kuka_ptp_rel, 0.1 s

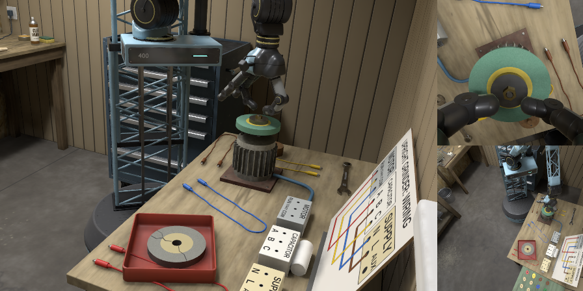R joints -47 34 -34 111 27 42 150, 632 207 206, 0 0 -100, -89 -46 0, 25, tips 0 -25 157, 30 124 157, 0 23 160, -30 124 157. Torso joints 564. Base. Camera 1642 -234 575, -87 28 -40, 28 96 7

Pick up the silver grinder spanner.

PTP_REL {A1 -1.05, A2 0.50, A3 0.36, A4 -1.54, A5 -0.19, A6 0.80, A7 0.78}
